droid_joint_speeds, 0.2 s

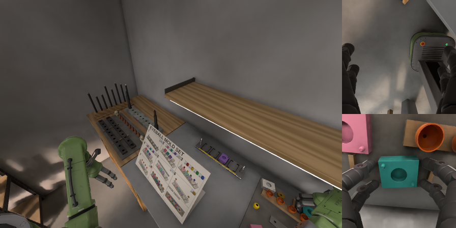R joints 59 17 44 41 135 127 19, 349 -644 33, 0 0 -100, 55 84 0, 67, tips 18 -42 147, 18 41 147, -18 41 147, -18 -41 146. L joints 32 -39 96 61 75 -164 132, 369 379 137, 0 0 -100, 0 -100 0, 126, tips 18 74 147, 18 -74 147, -18 -74 147, -18 74 147. Torso joints 732. Base. Camera 120 5 744, 80 6 -59, 7 -100 0

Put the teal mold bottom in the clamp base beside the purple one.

[0.00, 0.00, -0.01, 0.00, 0.01, -0.01, 0.01, 0.47, 0.000, 0.000, 0.000, 0.000, 0.000, 0.000, 0.000, 0.000, 0.000, 0.000, 0.000, 0.000, 0.00, 0.00, 0.00, 0.00, 0.00, 0.00, 0.00, 0.00, 0.000, 0.000, 0.000, 0.000, 0.000, 0.000, 0.000, 0.000, 0.000, 0.000, 0.000, 0.000, 0.000, 0.000, 0.000, 0.00]
